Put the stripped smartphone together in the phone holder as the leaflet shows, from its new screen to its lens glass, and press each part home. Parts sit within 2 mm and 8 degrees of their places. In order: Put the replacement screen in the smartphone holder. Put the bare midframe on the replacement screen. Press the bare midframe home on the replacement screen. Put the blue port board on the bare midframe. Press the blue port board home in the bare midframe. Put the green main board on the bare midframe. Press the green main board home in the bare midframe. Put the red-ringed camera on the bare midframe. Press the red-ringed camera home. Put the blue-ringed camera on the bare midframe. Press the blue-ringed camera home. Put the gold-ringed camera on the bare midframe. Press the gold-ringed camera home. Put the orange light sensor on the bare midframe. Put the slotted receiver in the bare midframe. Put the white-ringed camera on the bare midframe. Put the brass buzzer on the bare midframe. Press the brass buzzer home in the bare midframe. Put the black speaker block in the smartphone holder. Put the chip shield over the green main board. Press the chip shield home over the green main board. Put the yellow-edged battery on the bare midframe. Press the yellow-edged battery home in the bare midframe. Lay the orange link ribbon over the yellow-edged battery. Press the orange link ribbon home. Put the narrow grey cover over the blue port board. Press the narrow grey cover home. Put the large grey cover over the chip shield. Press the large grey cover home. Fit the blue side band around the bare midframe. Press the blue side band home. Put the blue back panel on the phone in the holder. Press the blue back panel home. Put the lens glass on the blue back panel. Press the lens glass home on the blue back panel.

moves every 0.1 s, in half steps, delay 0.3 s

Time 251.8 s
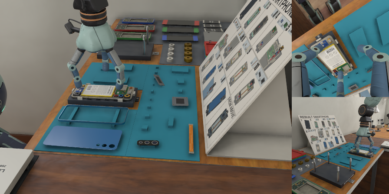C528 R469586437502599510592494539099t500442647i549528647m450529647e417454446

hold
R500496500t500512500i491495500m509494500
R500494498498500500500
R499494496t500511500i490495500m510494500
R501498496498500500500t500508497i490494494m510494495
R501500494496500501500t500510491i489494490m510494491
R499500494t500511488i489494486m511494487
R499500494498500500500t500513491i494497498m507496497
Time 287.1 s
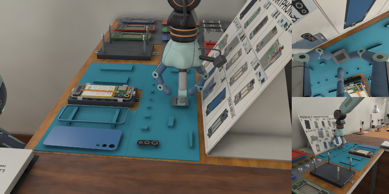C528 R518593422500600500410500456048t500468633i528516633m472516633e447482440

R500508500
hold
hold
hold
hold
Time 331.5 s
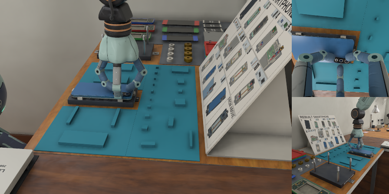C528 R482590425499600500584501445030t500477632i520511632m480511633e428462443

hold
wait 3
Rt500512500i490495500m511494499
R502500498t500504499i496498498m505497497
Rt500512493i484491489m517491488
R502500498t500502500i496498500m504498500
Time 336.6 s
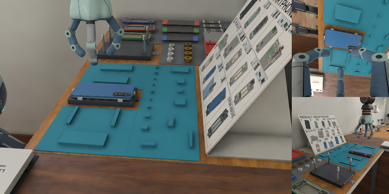C528 R467565426501600500589499455059t500463639i533519639m468519639e402448450

hold
R500500500
hold
hold
hold
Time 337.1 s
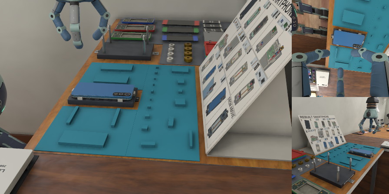C528 R461557426500600500589500454059t500462639i533519639m468519639e393445452

hold
hold
hold
hold
hold
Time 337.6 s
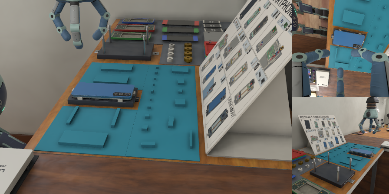C528 R461557427500600500589500454059t500462639i533519639m468519639e393445452

hold
hold
hold
hold
hold
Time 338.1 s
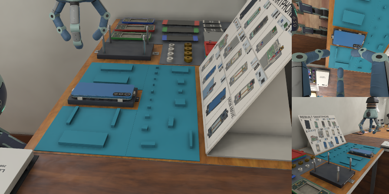C528 R461557427500600500589500454059t500462639i533519639m468519639e393445452

done
